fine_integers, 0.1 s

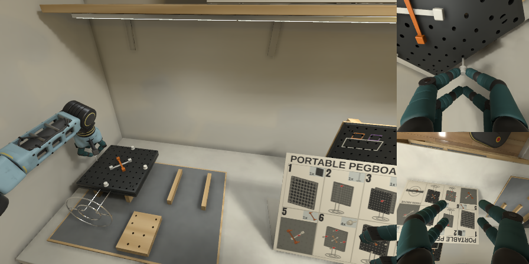R 382 -212 1155, 32 11 -94, -32 95 0, 55, tips 19 -36 131, 19 35 131, -19 36 131, -19 -36 131. L 520 625 1012, 23 38 -90, -86 51 0, 7, tips 19 12 130, 19 -11 130, -19 -6 128, -19 6 128. Base. Head 21 34. Camera 135 33 1486, 77 30 -57, 36 -93 0
38219,-21235,115497,-4557,27627,773,5526,1858,-3602,13112,1857,3544,13108,-1857,3556,13076,-1857,-3551,13059,52006,62545,101150,-13451,23690,3164,663,1892,1172,12999,1857,-1111,13028,-1857,-569,12796,-1857,562,12795,0,0,0,3695,5994

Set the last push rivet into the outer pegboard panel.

38208,-21233,115500,-4554,27628,793,5553,1858,-3617,13113,1857,3573,13110,-1857,3542,13074,-1857,-3522,13071,52014,62364,100946,-13454,23690,3161,0,1887,179,12567,1857,589,12263,-1857,530,12259,-1857,-444,12311,0,8,0,3680,6000
